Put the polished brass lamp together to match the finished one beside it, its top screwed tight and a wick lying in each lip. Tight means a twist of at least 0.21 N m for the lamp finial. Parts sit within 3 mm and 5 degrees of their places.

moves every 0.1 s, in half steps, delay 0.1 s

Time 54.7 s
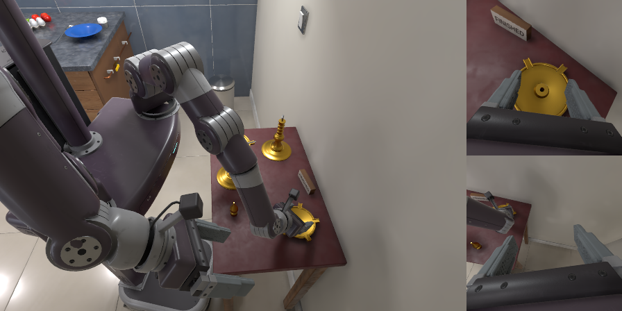C547 R505605288577563509534472410094e432511307 L561687354560564547562500421073e496593354

L501526504
L500514503
L500502503500500500521
hold
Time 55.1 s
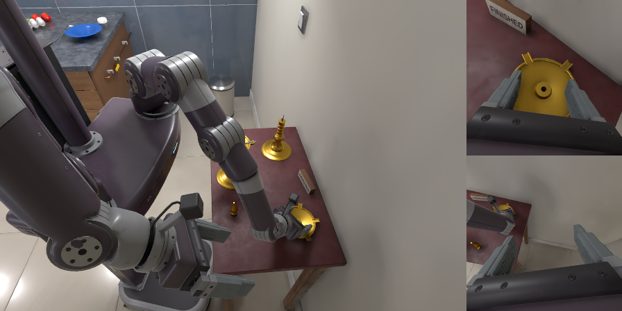C547 R505605288577563509534472410094e432511307 L562692355560564547562500421073e497599355

L500498503
hold
hold
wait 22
L498476504
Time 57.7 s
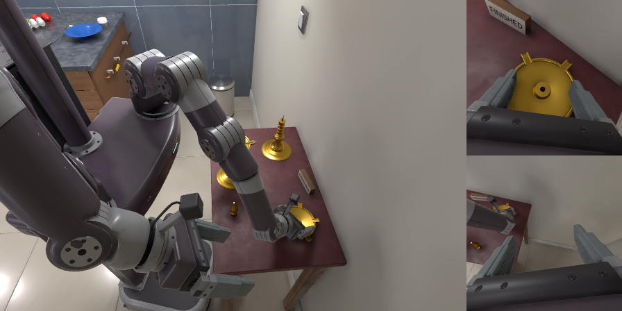C547 R505605288577563509534472410094e432511307 L562692355560564548562500421087e497599355

L498452513
L497430532499496499500
L493424558499494499500
L490426577501492499500
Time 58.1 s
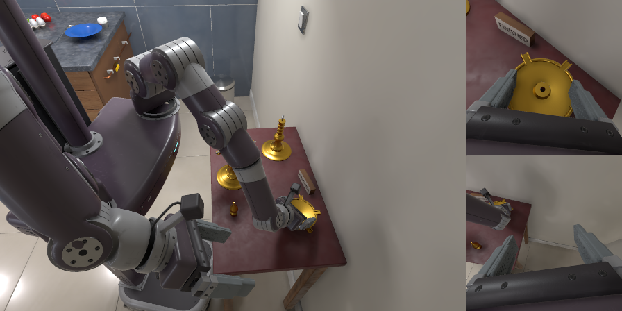C547 R505605288577563509534472410094e432511307 L562682360559565548563500422087e497590356

L488430590501490499500
L489434594501488499500
L489434594501488499500
L487434593501488499500
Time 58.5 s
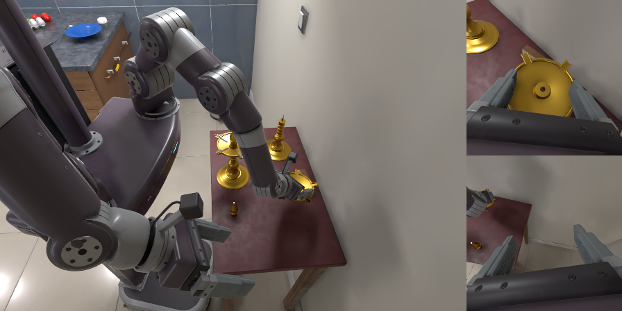C547 R505605288577563509534472410094e432511307 L559669379556565551568499426087e497573366

L487434593503488500500
L487434593503488500500
L487434593501488499500
L482436593501486499500
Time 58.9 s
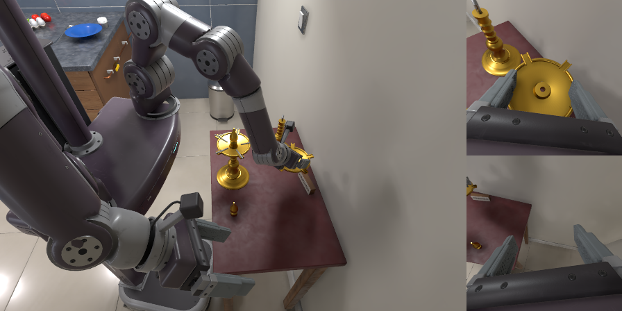C547 R505605288577563509534472410094e432511307 L557656398552565556573500432087e495560378

L471438592501484499500
L451446583501478499500
L436454572501474499500
L438468551503476500500
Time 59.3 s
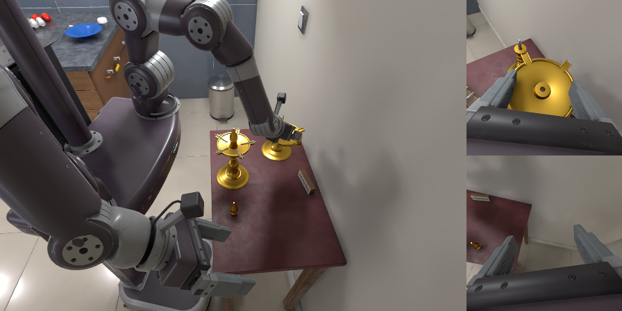C547 R505605288577563509534472410094e432511307 L549644416544565562581499442087e490548389

L453480532503480500500
L475490515
hold
L497496500
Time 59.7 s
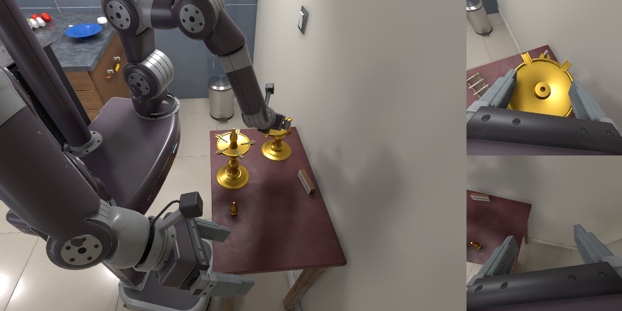C547 R505605288577563509534472410094e432511307 L541641422537564567587500451087e486544391

hold
hold
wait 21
L500496503
L508496517
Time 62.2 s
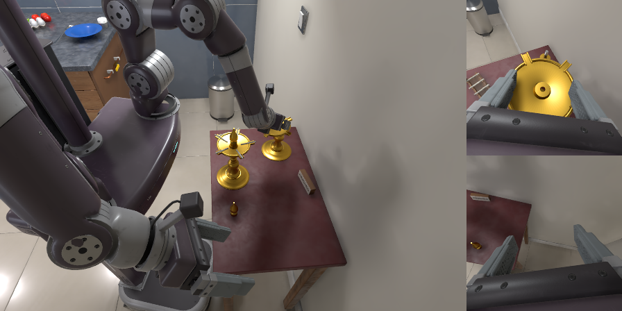C547 R505605288577563509534472410094e432511307 L541641422537564567587500451087e486544391

L518496535
L525498548
L527498554
L529496555
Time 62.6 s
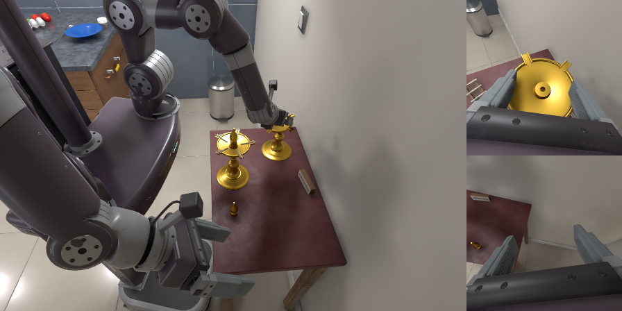C547 R505605288577563509534472410094e432511307 L545642429537564567587500451087e488545395

L529496555
L523496549
L520496539
L513500523
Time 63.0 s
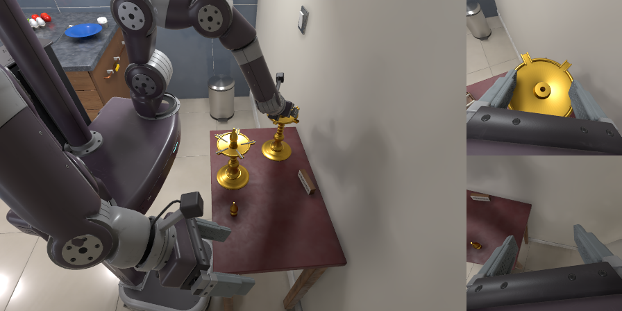C547 R505605288577563509534472410094e432511307 L551642441537565567587500451087e492547401

L505506509
L499508501
L496508498
L496510498
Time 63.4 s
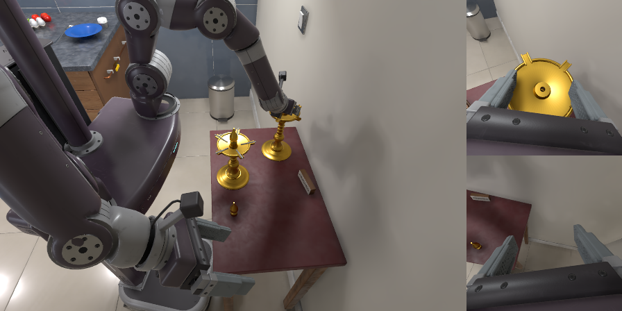C547 R505605288577563509534472410094e432511307 L553643444537564567587500451087e493549403

hold
hold
hold
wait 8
L497504500
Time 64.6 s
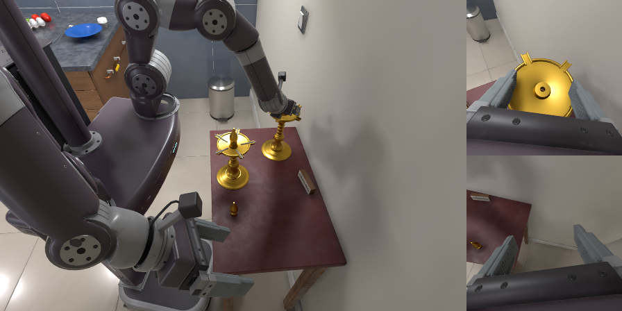C547 R504605288577563509534472410094e432511307 L553643444538563568587500451087e494549403

L496498501
L497500503
L499502501
hold
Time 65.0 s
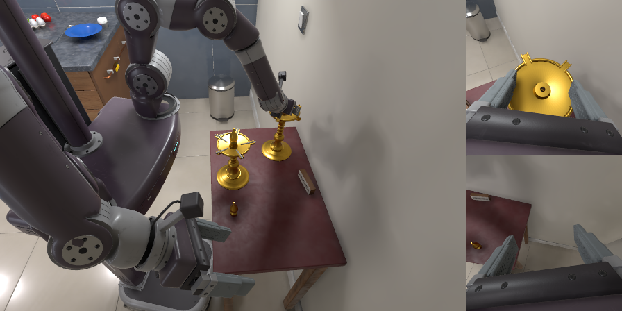C547 R505605288577563509534472410094e432511307 L553643444537564567587500451087e493549403

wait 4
L497502500
hold
hold
L497500500
L494498500
L494500500
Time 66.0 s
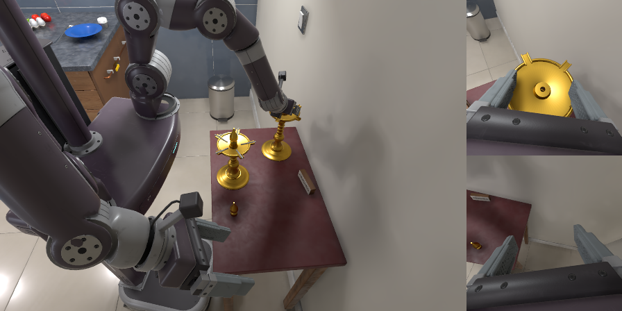C547 R505605288577563509534472410094e432511307 L553643444537564567587500451087e493549403

L496502501
L497502500
hold
hold
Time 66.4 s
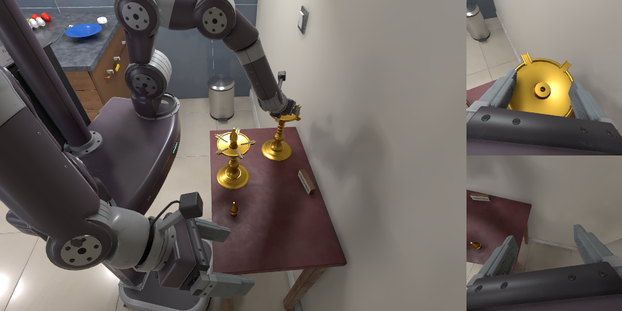C547 R505605288577563509534472410094e432511307 L553643444537564567587500451087e493549403

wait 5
L496500498
L496498498
L496500498
L497500500
hold
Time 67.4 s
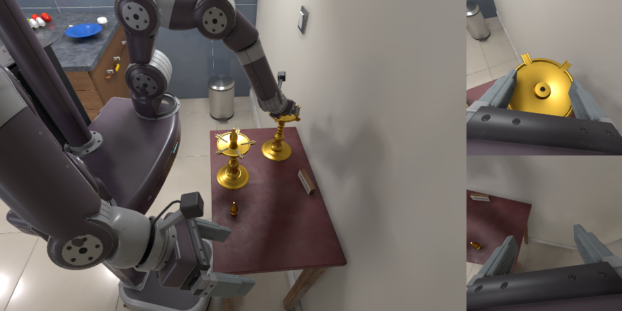C547 R505605288577563509534472410094e432511307 L553644444537564567587500451087e493548403

hold
L499496501
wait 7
L499498501
L499502501
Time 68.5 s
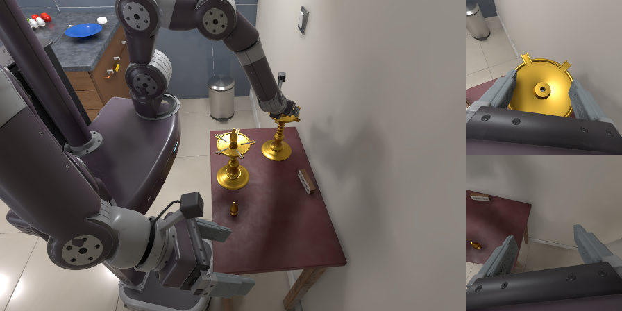C547 R505605288577563509534472410094e432511307 L553644444537565567587500451087e493549403

hold
hold
hold
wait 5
L497510500
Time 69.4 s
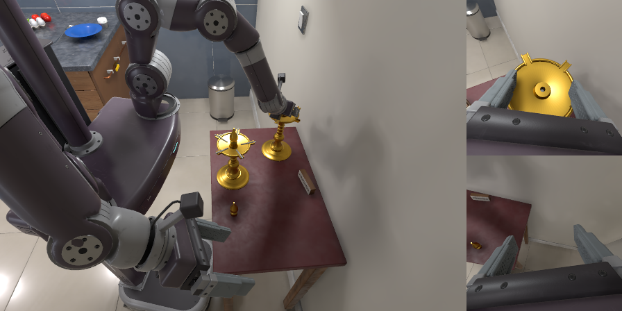C547 R505605288577563509534472410094e432511307 L553645444537565567587500451087e494549403

L497522500
L499522501500500500500
L499514501
L499506501
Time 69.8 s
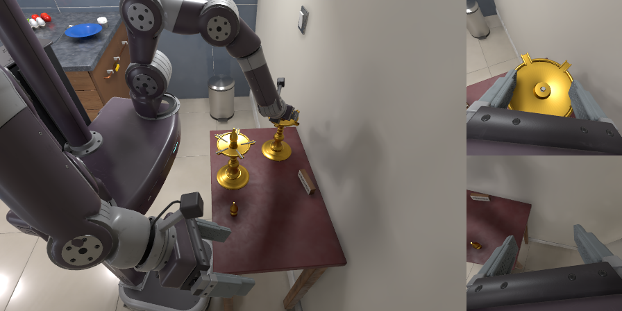C547 R505605288577563509534472410094e432511307 L553650444537565567587500451087e495552403

hold
hold
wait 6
L499496501501500499489
hold
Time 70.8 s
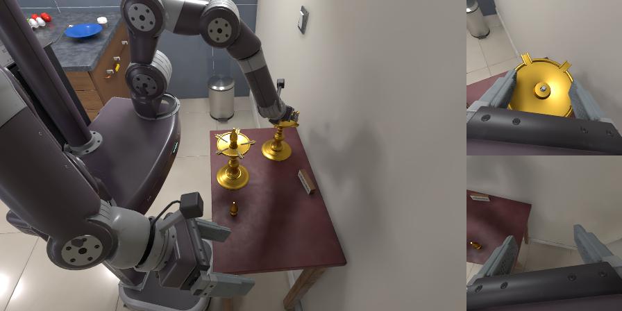C547 R505605288577563509534472410094e432511307 L553650444537565566587500451087e496553403

hold
hold
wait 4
L497498497
hold
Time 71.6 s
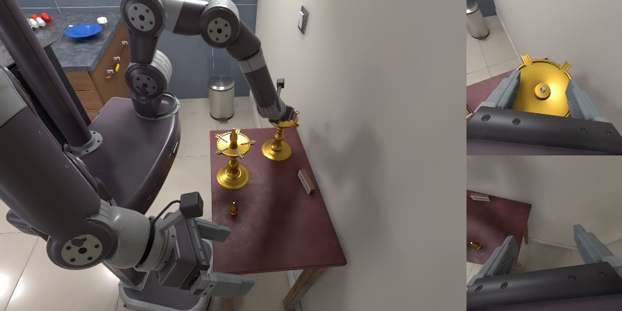C547 R505605288577563509534472410094e432511307 L553650444537564567587500451076e496553403

hold
L497496500
L496476496
L495454486500504500478
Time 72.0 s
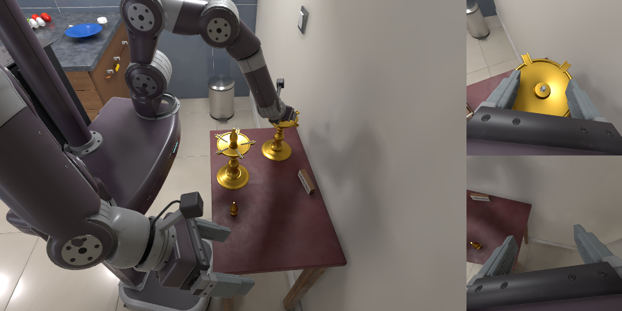C547 R505605288577563509534472410094e432511307 L552649443537564567587500451076e495553403

L499440457501520501500
L504436431506538503500
L511442414508552503500
L515454407510560502500
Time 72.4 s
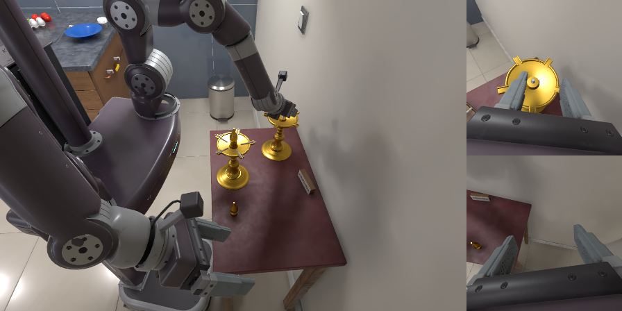C547 R505605288577563509534472410094e432511307 L553637433549563560576502435054e488544400

Re499500499 L510466404507562505500e464462487
L500474402504562507500e475458490
Re503496497 L486488402501560513500e482460492
Re500500500 L473504403498558518500e485464495
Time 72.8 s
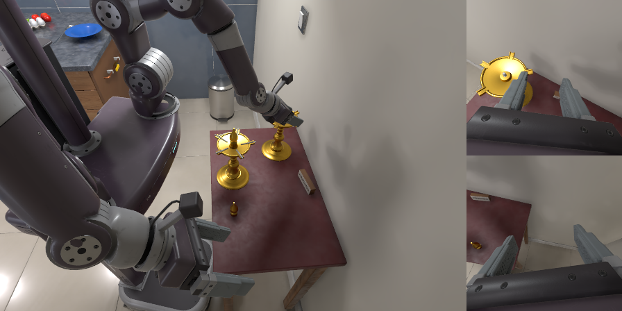C547 R505605288577563509534472410094e433510307 L554630412569563536540508409054e479536397

L455522406496556525500e480478496
L439534410494552532500e479488498
Re500500500 L430542415496548537500e488492492
L426548419500548538500e496498490
